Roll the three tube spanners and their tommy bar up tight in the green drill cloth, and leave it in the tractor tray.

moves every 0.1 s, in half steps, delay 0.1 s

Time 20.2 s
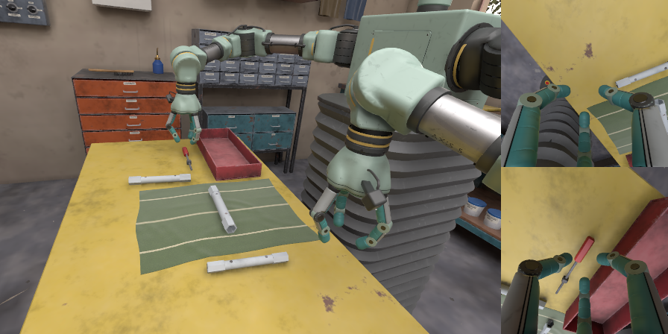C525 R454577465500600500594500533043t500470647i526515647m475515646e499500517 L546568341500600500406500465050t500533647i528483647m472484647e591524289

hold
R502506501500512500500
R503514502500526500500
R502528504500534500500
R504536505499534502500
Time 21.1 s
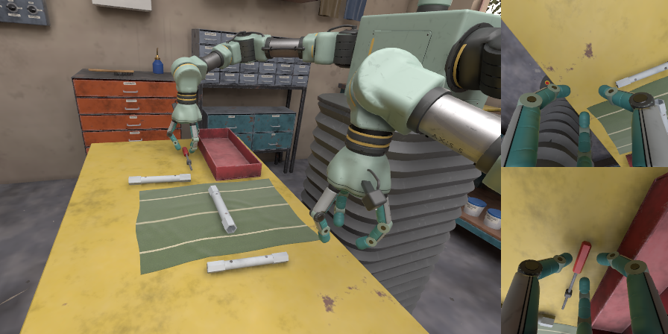C525 R454586466500600500599500514043t500470647i526515647m475515646e499505517 L546568341500600500406500465050t500533647i528483647m472484647e591524289

hold
R503498500
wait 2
R502502501t500509500i492495500m506496501
R502506501t500513500i489494500m510494501
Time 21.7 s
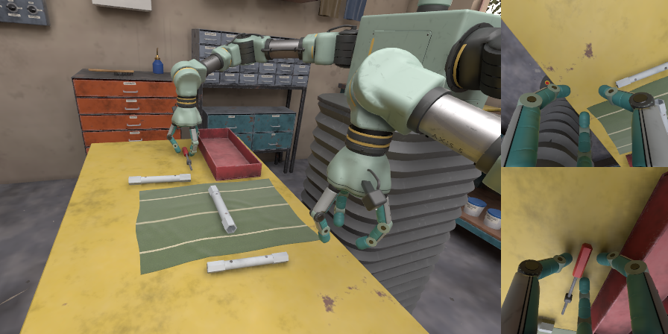C525 R454587466500600500599500513043t500470647i526515647m475515646e499506516 L546568341500600500406500465050t500533647i528483647m472484647e591524289

R502506501t500513500i489493500m510494500
R503506500t500504499i497498499m504498499
Rt500503497i495497496m506496496
Rt500509494i488493492m512492492
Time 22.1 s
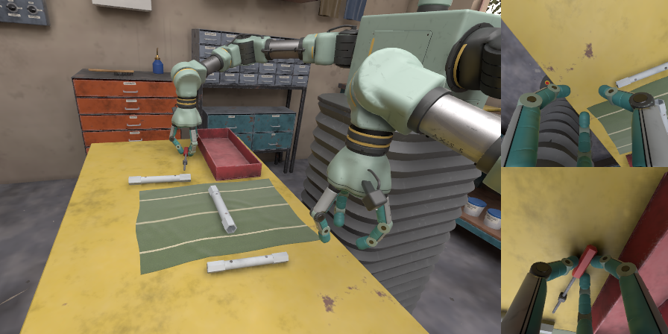C525 R454588466500600500599500513023t500481647i516510647m482511647e499507516 L546568341500600500406500465050t500533647i528483647m472484647e591524289

Rt500513493i485491490m515490490
Ri489492493m511492493
Rt500514494i494491496m506492497
R504494501i498490498m502491498
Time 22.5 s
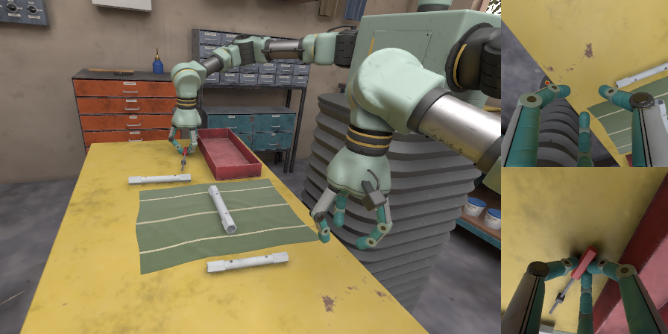C525 R454588466500600500599500513012t500482645i507509642m492509642e499507516 L546568341500600500406500465050t500533647i528483647m472484647e591524289

R504464501i493491495m507492495
R504430501
R506398495
R513388485500498500500
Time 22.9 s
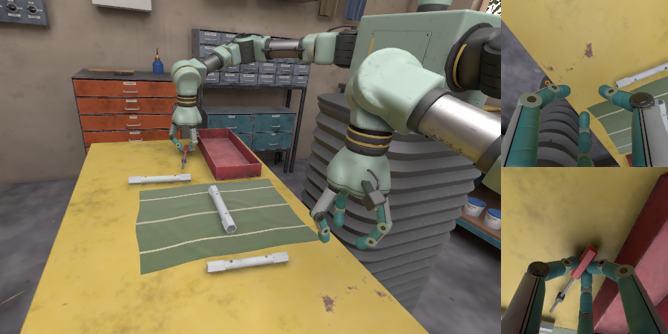C525 R454585466500600500599500513011t500482646i507508642m492508642e499505517 L545568341500600500406500465050t500533647i528483647m472484647e591524289

R532406457500496500500
R551434426500492500500
R567464400500490500500
R574482386500488500500
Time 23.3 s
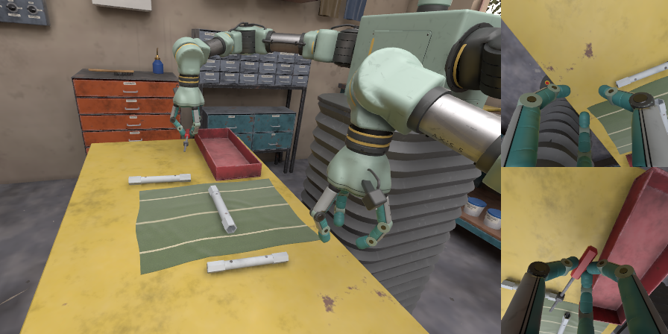C525 R458570461500600500599500515011t500482646i507509642m493509642e499497517 L546568341500600500406500465050t500533647i528483647m472484647e591524289

R578492384501488498500
R581496383500488500500
R581498383500488500500
R581498383498488499500
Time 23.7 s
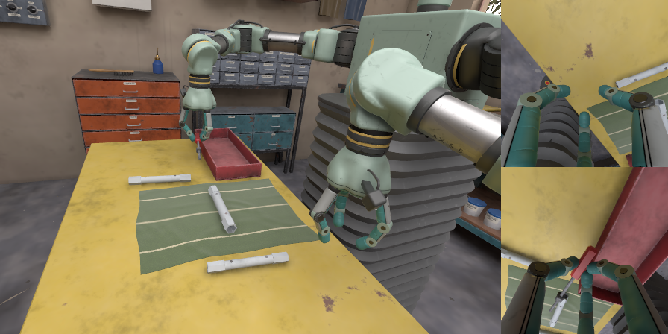C525 R470568443500600500598500521011t500482646i507509642m493509642e495497508 L546568341500600500406500465050t500533647i528483647m472484647e591524289

R579498382498488499500
R581498383498488499500
R581498383498488499500
R580498385500490500500
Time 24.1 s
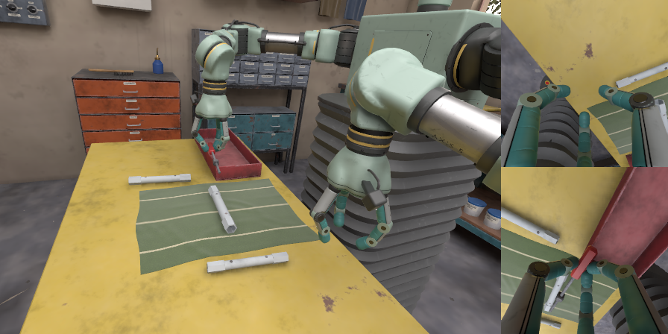C525 R482568424500600500596500528011t500482646i507509642m493509642e490498493 L546568341500600500406500465050t500533647i528483647m472484647e591524289

R579508387500490500500
R574522393500490500500
R554548423
R531570456
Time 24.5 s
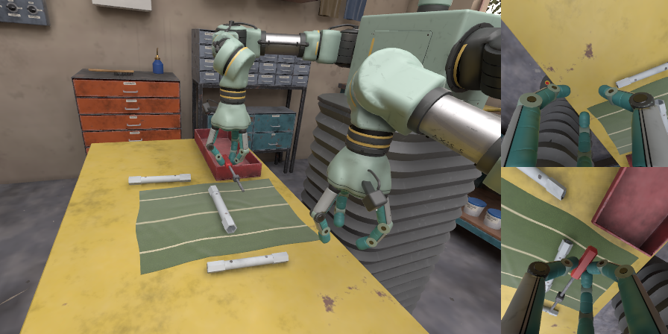C525 R495569406500600500594500533011t500482646i507509642m493509642e488501475 L546568341500600500406500465050t500533647i528483647m472484647e591524289

R512576486497498500500
R504570501
R500558503
R502550504
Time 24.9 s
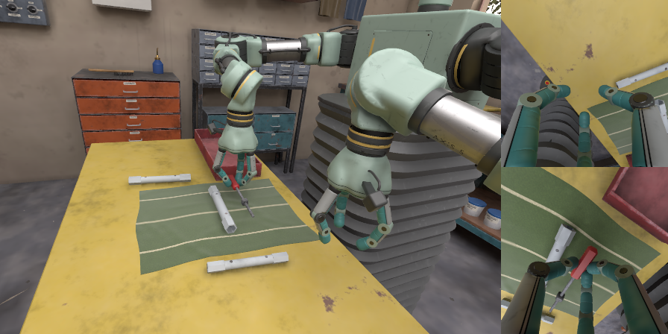C525 R499581400500600500594500535011t500482646i507509642m493509642e489508468 L546568340500600500406500465050t500533647i528483647m472484647e591524289

R502534501
hold
R502504501
hold
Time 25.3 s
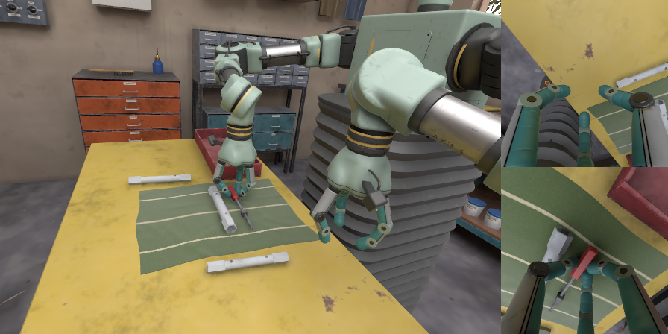C525 R499587400500600500594500535011t500482646i507509642m493508642e490513468 L546568340500600500406500465050t500533647i528483647m472484647e591524289

hold
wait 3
R499498504
hold
hold
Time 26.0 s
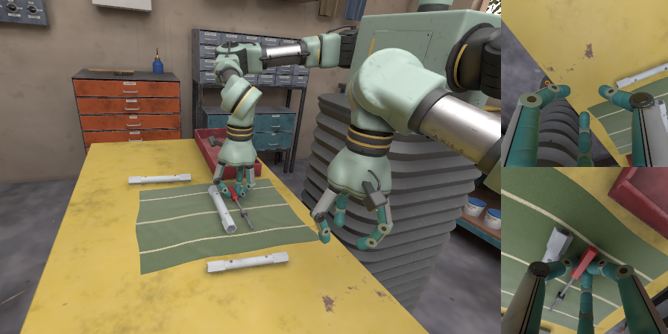C525 R499588400500600499594500535011t500482646i507509642m493509642e490513468 L546568340500600500406500465050t500533647i528483647m472484647e591524289

hold
hold
R505496503t500507497i497495497m503496498
R507496505t500501500i499500500m501500500
R508496506t500499500i501501500m499501500
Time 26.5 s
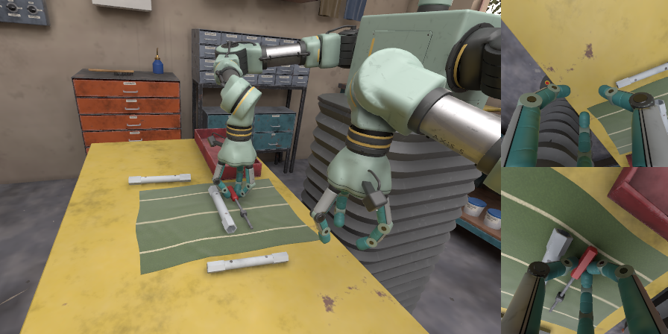C525 R499588400500600499594500535011t500481646i507509642m493509642e490513469 L546568340500600500406500465050t500533647i528483647m472484647e591524289

R508490506t500497499i503501500m497501500
R507460505t500497499i504501500m496501500
R503426502500498500500t500492500i511504502m490504502
R492400504500492500500t500491501i514505503m487505503
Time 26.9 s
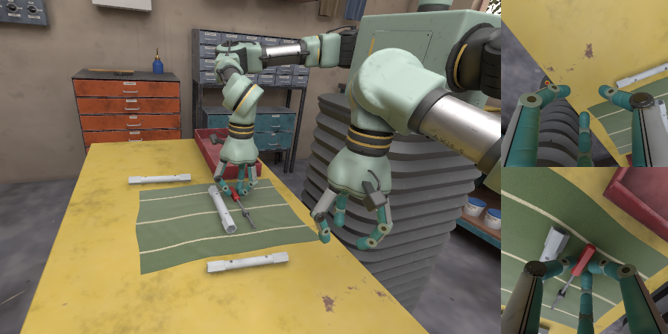C525 R500585401500600499594500535018t500478646i510510642m489510642e490513469 L546568340500600500406500465050t500533647i528483647m472484647e591524289

R477394508503480500500i513505503m487504503
R454416514503460500500i509503502
R430442520500442500500i506501502m494502502
R415472524500428500500
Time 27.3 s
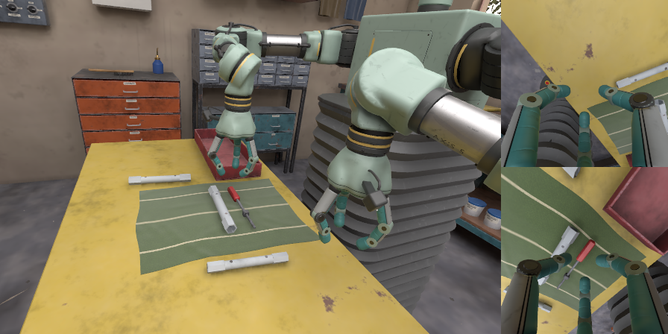C525 R495570401500600500588500547042t500469647i524515646m476514645e488501470 L546568340500600500406500465050t500533647i528483647m472484647e591524289

R407486525500422500500i502500501
R406494527500420500500
R407496525500420500500
R407498525500420500500
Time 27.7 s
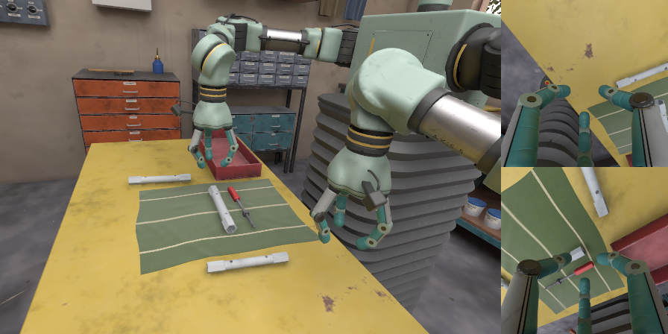C525 R481568405500600500562500579045t500469647i526515647m474516647e488495473 L546568341500600500406500465050t500533647i528483647m472484647e591524289

R407498525499420502500
R407498525499418502500
R407498525499418502500
R407500525500418500500
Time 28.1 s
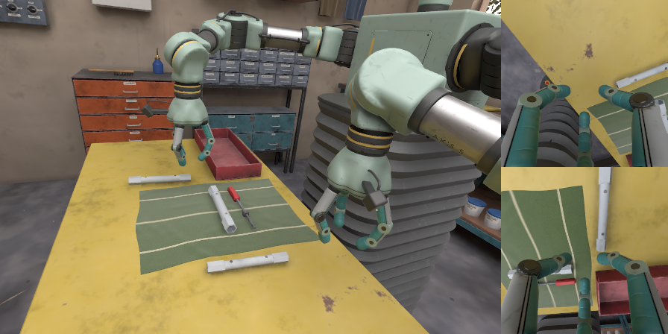C525 R466568409500600500522500597045t500469647i526515647m474516647e488493474 L546568341500600500406500465050t500533647i528483647m472484647e591524289

R408508524500422500500
R419532522499432502500
R439556518499444502500
R464554514499464502500
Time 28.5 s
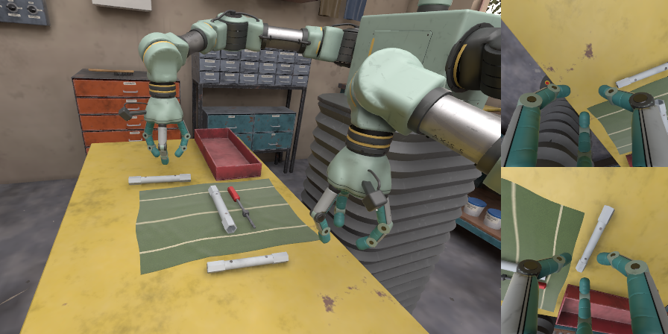C525 R451571412500600500481500598045t500469647i526515647m474516647e488493470 L546568341500600500406500465050t500533647i528483647m472484647e591524289

R483534507
hold
hold
hold
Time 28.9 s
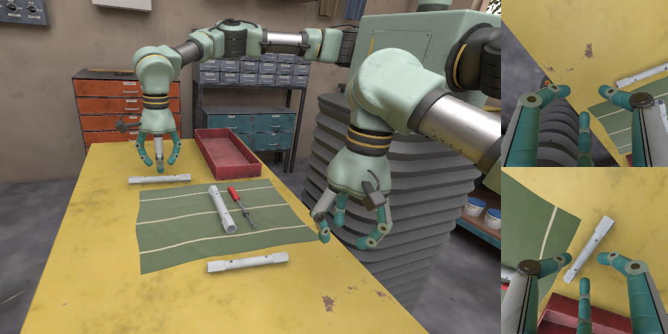C525 R447577413500600500470500595045t500469647i526515647m474516647e488498468 L546568341500600500406500465050t500533647i528483647m472484647e591524289

R502518504500502500500
R501538508500504500500
R502558511500506500500
R502560511500506500500
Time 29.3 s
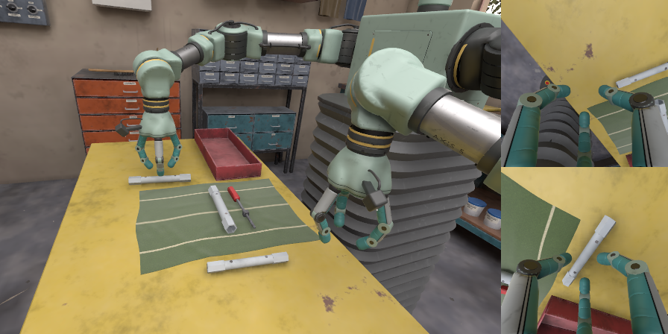C525 R447580413500600500471500596045t500469647i526515647m474516647e488500468 L546568340500600500406500465050t500533647i528483647m472484647e591524289

R503542509
R503522507
hold
hold
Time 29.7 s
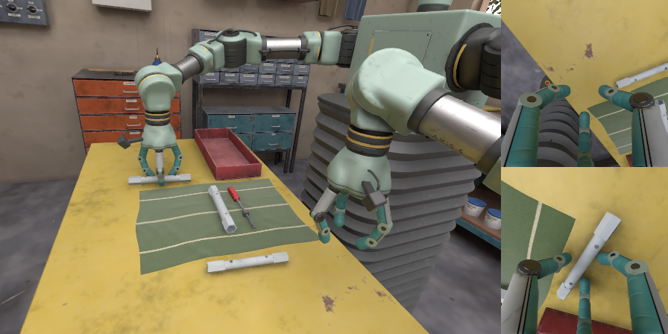C525 R447587414500600500473500596045t500469647i526515647m474516647e489505468 L546568341500600500406500465050t500533647i528483647m472484647e591524289

hold
R502502501t500504500i496498500m503498500
R502506501t500512500i489494500m510494500
Rt500512500i489494500m510494500
R503506502t500512500i489494500m511493500
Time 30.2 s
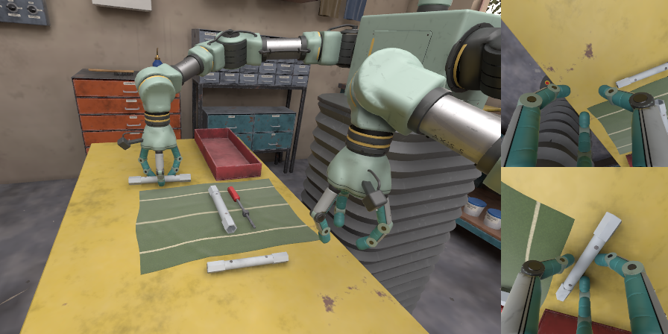C525 R447588414500600500473500596032t500477647i521512647m479513647e489506467 L546568341500600500406500465050t500533647i528483647m472484647e591524289

Rt500503499i495497498m504497498
Rt500508495i490493493m509494494
Rt500513492i483489489m515490490
Rt500514493i484489490m515490491
